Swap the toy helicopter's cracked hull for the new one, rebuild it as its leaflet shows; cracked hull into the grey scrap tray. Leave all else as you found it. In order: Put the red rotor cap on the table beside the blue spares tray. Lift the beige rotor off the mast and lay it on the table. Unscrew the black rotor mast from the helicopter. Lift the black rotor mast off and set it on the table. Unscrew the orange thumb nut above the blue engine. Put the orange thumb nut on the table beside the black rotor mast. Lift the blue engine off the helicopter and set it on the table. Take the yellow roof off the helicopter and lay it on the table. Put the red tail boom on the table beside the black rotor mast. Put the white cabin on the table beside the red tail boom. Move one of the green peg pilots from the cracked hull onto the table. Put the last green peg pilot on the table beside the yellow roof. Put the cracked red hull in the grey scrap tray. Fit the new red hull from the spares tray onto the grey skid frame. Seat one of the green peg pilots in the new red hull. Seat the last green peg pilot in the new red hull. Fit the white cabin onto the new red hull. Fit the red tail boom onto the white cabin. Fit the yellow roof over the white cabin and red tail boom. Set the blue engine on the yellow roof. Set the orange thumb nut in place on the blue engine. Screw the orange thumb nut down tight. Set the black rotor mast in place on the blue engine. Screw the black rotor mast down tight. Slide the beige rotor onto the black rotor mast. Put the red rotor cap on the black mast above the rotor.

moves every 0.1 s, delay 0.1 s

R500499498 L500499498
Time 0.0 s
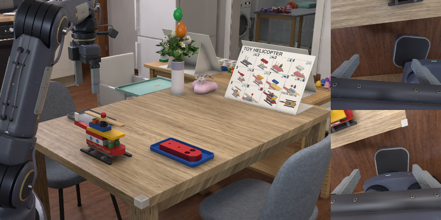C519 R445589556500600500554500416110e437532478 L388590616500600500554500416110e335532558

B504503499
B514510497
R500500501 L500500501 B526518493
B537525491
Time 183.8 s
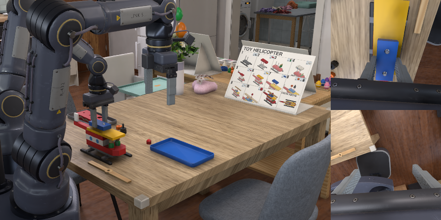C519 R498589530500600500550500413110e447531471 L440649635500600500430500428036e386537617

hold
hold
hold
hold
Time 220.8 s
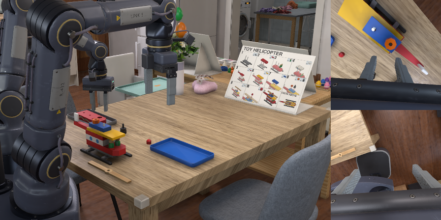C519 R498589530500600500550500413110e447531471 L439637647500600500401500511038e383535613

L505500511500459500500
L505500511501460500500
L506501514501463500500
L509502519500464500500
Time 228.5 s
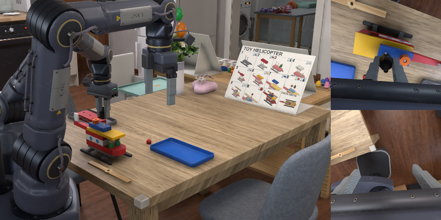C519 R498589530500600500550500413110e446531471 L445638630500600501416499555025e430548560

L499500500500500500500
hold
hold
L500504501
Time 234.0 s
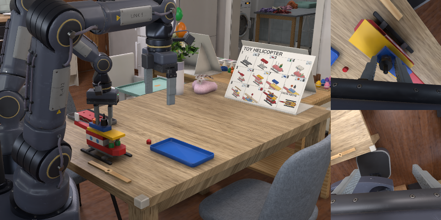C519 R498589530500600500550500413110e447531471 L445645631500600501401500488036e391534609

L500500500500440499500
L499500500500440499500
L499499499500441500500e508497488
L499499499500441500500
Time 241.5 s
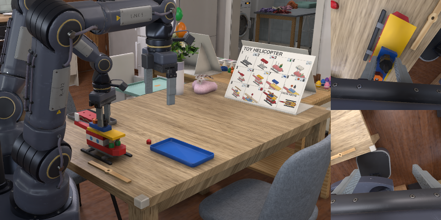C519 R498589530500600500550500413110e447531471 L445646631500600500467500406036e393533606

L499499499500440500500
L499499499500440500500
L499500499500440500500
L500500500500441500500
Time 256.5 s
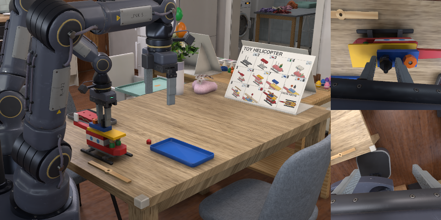C519 R498589530500600500550500413110e447531471 L445645630500600500434500575038e387535613

L500470499500499500500
L501474492500493500500
L502484485500487500506
L503495481500483501500
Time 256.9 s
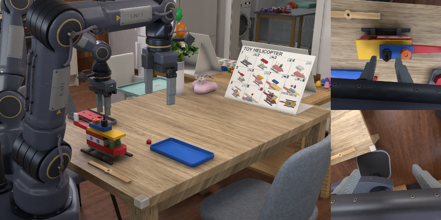C519 R498589530500600500550500413110e447531471 L446633628501600500429500570038e381533609

L503505480500480501500
L503510481500474500500
L503511481500470499500
L504514477500470500500
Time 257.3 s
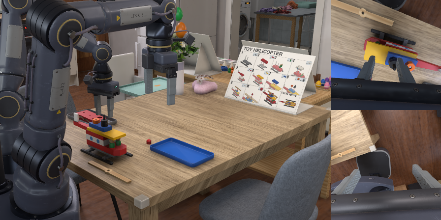C519 R498589530500600500550500413110e447531471 L447635620500600500409500541044e383533608

L504518472500473500500
L505520471500474500500
L505519471500473500500
L504519473500467499500
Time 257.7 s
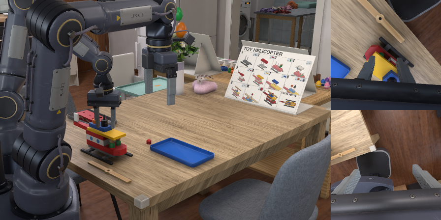C519 R498589530500600500550500413110e447531471 L450643608499600500400499501044e392533606

L504519474500462499500
L503517478499467500500
L502517482499475500500e521502486
L503525480500479500500e529505483
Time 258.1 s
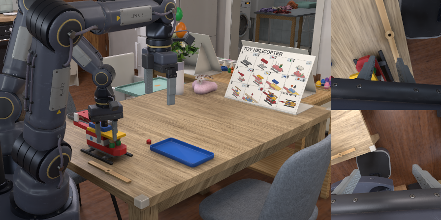C519 R498589530500600500550500413110e447531471 L451651598500600500411500454044e401534601

L504532477500480500500e538509482
L502533483500483500500
L500528491500486499500
L499516497500492499500
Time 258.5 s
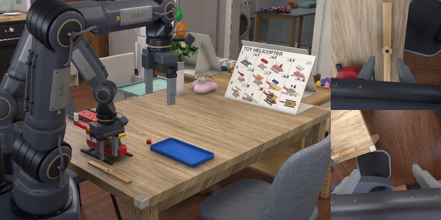C519 R498589530500600500550500413110e447531471 L453663591499600500425499434044e413537596

L500504499
hold
L499499500500500500500
L499501500
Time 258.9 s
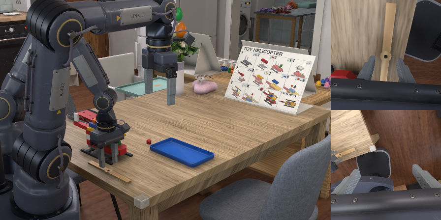C519 R498589530500600500550500413110e446531471 L453667590500600500430500428044e417539594

L499507500
L499513500500501500500
L499516500
L498514500500501500473
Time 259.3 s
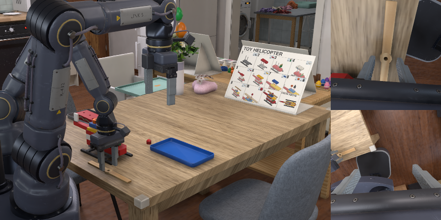C519 R498589530500600500550500413110e447531471 L453672590500600500430500429044e422542594

L498508500
L499503500
hold
L499500500
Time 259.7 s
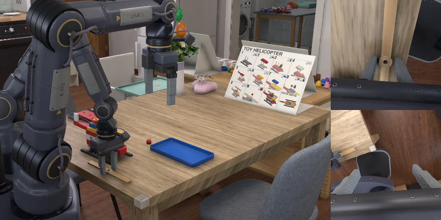C519 R498589530500600500550500413110e446531471 L453675590500600500429500429030e424543594

L499500500
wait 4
L499487502
L498473504
L496460511
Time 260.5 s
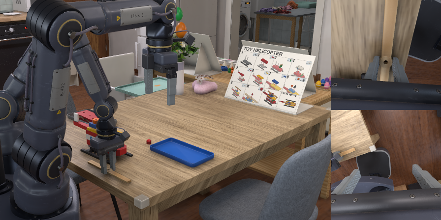C519 R498589530500600500550500413110e447531471 L453671591500600500429500429027e418540595

L493454519
L492452527500499500500
L490456531
L490458534500499500500
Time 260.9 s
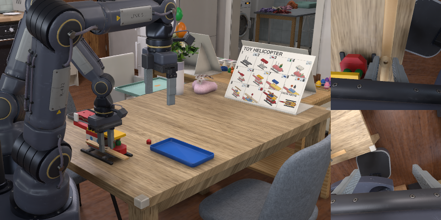C519 R498589530500600500550500413110e446531471 L450654598500600500430500429027e402534600

L489458536
L489460535500499501500
L490465532
L492477526501499500500
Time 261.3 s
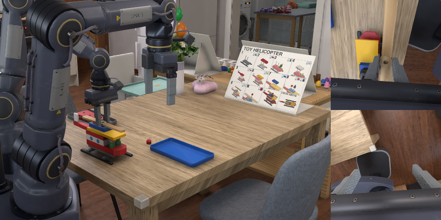C519 R498589530500600500550500413110e447531471 L446634615500600499431500428027e381531604

L494489519
L497497509
hold
L499500500
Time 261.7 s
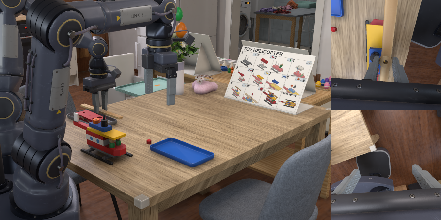C519 R498589530500600500550500413110e447531471 L444630622500600500431500427027e378531604

hold
L500500501
L501501508
L502502516
L502504519
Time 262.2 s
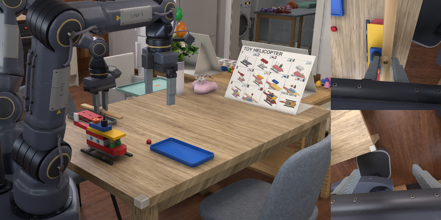C519 R498589530500600500550500413110e447531471 L444630623500600500431500427027e379531604

L502505516500500500500
L502507510
L500509505
L499509501
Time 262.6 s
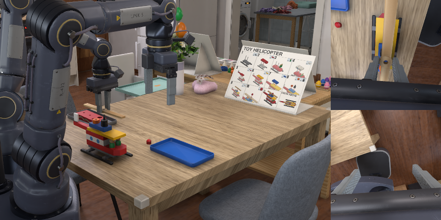C519 R498589530500600500550500413110e447531471 L445633630500600500431500427027e384532606

L499507499
L499504499
hold
hold
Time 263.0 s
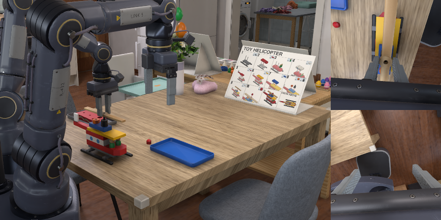C519 R498589530500600500550500413110e447531471 L445636630500600500431500427027e385532606

L500507500
L500513500500500500517
L499510499
L499504499
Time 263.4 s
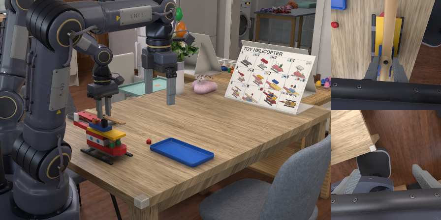C519 R498589530500600500550500413110e447531471 L445639631500600500431500427027e388533607

hold
hold
hold
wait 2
L499494499
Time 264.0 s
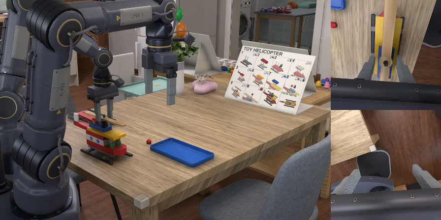C519 R498589530500600500550500413110e447531471 L445640631500600500431500427044e388533607

L500488500
L504481503
L511478507500500500492
L521488513
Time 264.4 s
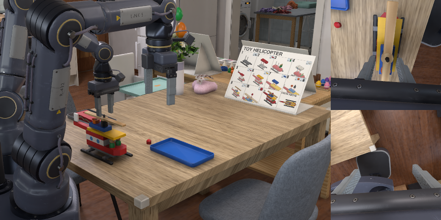C519 R498589530500600500550500413110e447531471 L448633632500600500431500427044e386533607

L530503518e535508505
L536515521500501500500
L537521522
L535524522
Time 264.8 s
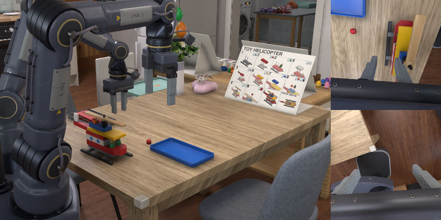C519 R498589530500600500550500413110e447531471 L462638641499600500431499428036e403538610

L535525522
L535527522500501499500
L533529521
L530534518
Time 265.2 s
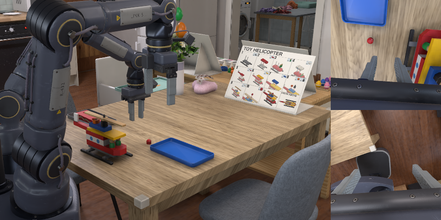C519 R498589530500600500550500413110e446531471 L478650650499600499430499429036e420550617

L524537514
L514533509
L507526505
L502513502
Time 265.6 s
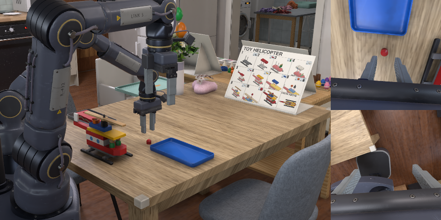C519 R498589530500600500550500413110e446531471 L485664655499600499430499429036e429562622

L500504500
hold
hold
L499509499
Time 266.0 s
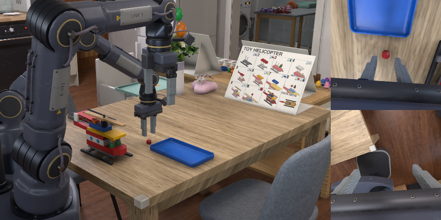C519 R498589530500600500550500413110e446531471 L485665655500600499430500429036e430562622

L499518499
L499521500
L499517500501500500474
L499510500
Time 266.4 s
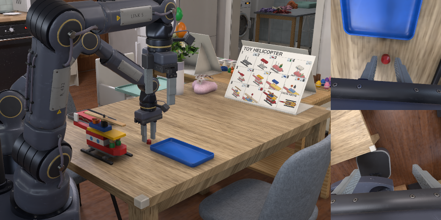C519 R498589530500600500550500413110e446531471 L485673655500600500430500429036e432566623

L499504499
hold
hold
hold
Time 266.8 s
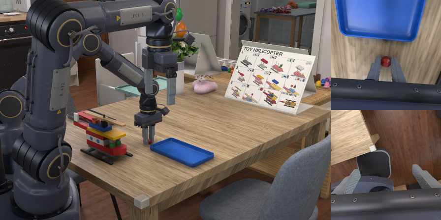C519 R498589530500600500550500413110e446531471 L485675655500600500430500429019e433567623

hold
hold
L498487499
L495473497
L487462492e484473489
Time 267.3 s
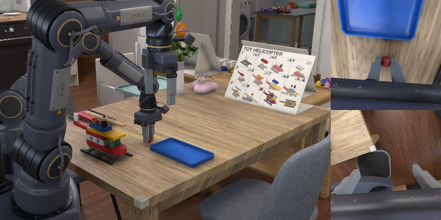C519 R498589530500600500550500413110e446531471 L485671655500600500430500429019e432566623

L478458487e477466486
L472458482e470464485
L467461480e466465485
L464465479499499501500e464469485
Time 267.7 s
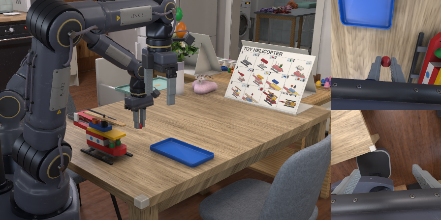C519 R498589530500600500550500413110e446531471 L473652648500600501430501429019e418548615

L462466478
L462467477
L464467478500499500500
L463467478
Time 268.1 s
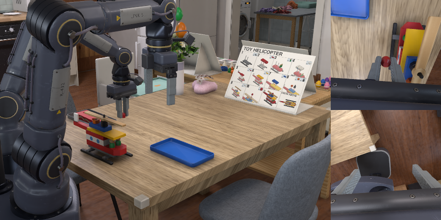C519 R498589530500600500550500413110e446531471 L460640639500600500431500428019e404538610

L464471478500499501500
L473484483
L481494489
L490500495
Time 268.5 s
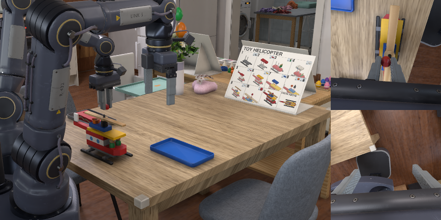C519 R498589530500600500550500413110e447531471 L446630631500600501431500427019e385532605

hold
L499499499
hold
hold
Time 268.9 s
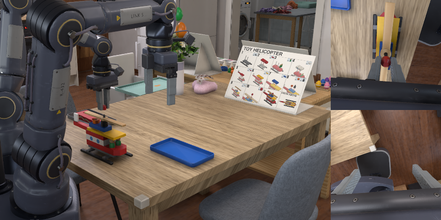C519 R498589530500600500550500413110e447531471 L445630631500600500431500427019e382532605

hold
L499505499
L499510499
L499511500
L499509500
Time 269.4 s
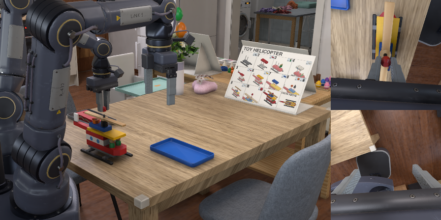C519 R498589530500600500550500413110e447531471 L445632630499600500431500427019e384532605

L499507499
L499506499
hold
L499501500
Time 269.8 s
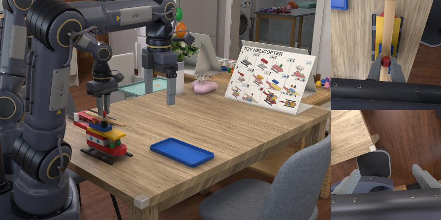C519 R498589530500600500550500413110e447531471 L445636630500600500431500427019e386532606

hold
hold
L499502500
L499506500
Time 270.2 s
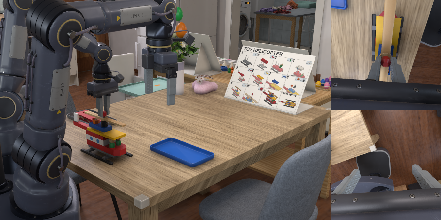C519 R498589530500600500550500413110e447531471 L445636631500600500431500427019e386532606

L499507499
L499506499
hold
hold
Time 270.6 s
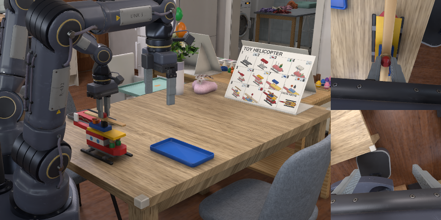C519 R498589530500600500550500413110e447531471 L445638631500600500432500427019e387532606

hold
L499502500
L499499500
L499498500
hold
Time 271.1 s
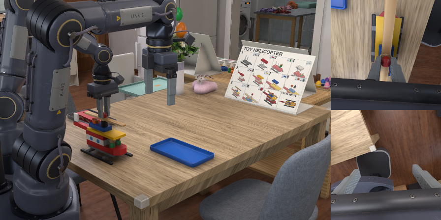C519 R498589530500600500550500413110e447531471 L445638631500600500432500427019e387533606

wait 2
L499498499500500500517
L499499499
hold
L499500499
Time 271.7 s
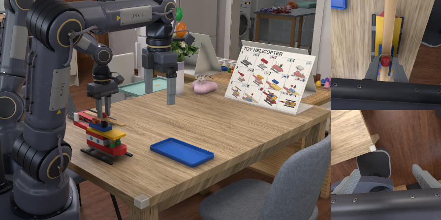C519 R498589530500600500550500413110e447531471 L445637631500600500432500427036e387532606

L499500500
hold
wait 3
L499490499
L499479500
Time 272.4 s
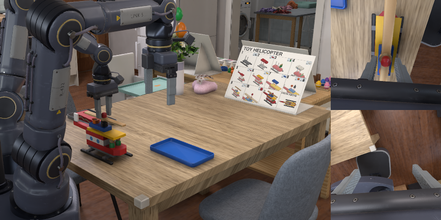C519 R498589530500600500550500413110e447531471 L445638631500600500432500427036e387532606

L496465505
L492456512500500500540
L485459525500500500540
L479467535500500500540
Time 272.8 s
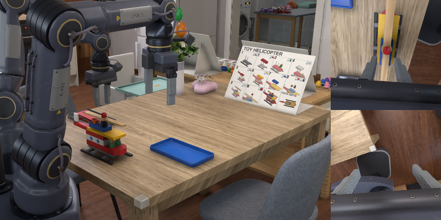C519 R498589530500600500550500413110e447531471 L443622634500600500431500427036e376531605

L479477534500500500540
L484485526500500500540
L491492515500500500527
hold
